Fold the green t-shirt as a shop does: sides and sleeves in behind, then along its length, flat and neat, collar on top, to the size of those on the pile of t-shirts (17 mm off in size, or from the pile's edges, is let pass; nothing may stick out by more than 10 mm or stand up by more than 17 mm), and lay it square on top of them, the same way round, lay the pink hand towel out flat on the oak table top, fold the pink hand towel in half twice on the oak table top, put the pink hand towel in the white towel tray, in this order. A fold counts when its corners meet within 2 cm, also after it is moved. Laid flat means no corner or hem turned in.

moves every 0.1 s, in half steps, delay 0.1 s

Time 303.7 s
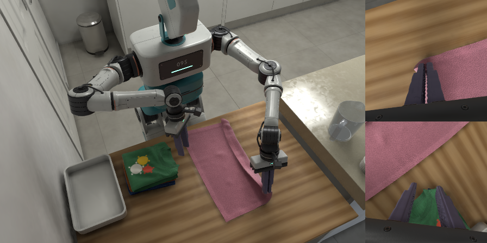C551 R494748410513597480462487409040e411676413 L577771376508594466403500475005e582701473

L540516508498490499500
L539520507498492499500
L536526508498494499500
L534530507498494499500
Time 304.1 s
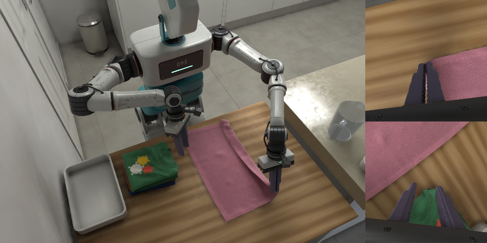C551 R494748410513597480462487409040e411676413 L585774378511593465405500469005e585703475

L528530507498494499500
L524528505498494499500e505504504
L519522502498496499500e502502501
L514516502e502506501
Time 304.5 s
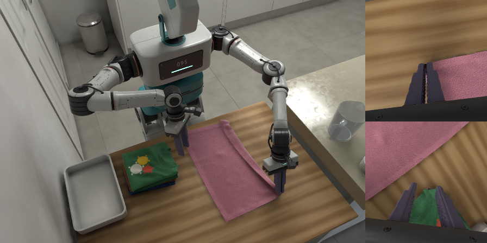C551 R494748410513597480462487409040e411676413 L592781379513593465406500465005e587705477

L508510502500498500500e501506503
Le500504500
hold
hold
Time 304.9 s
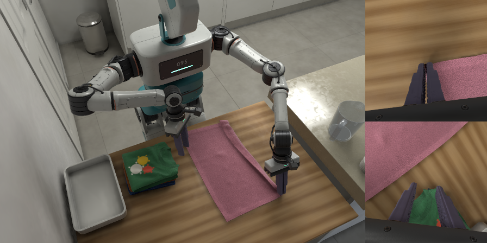C551 R494748410513597480462487409040e411676413 L594783380514592464407499463005e587706477

L500498500
hold
L502500501500500500507
L504504502
L507506503500500500523
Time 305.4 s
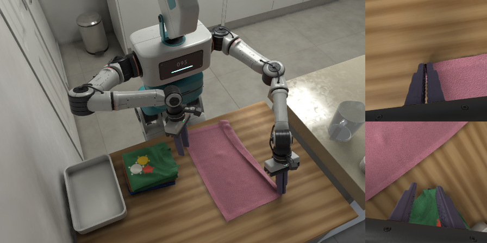C551 R494748410513597480462487409040e411676413 L594783380514592464407500463005e588706477

L513506506
L514504507500500500516
L513504506
L515502505
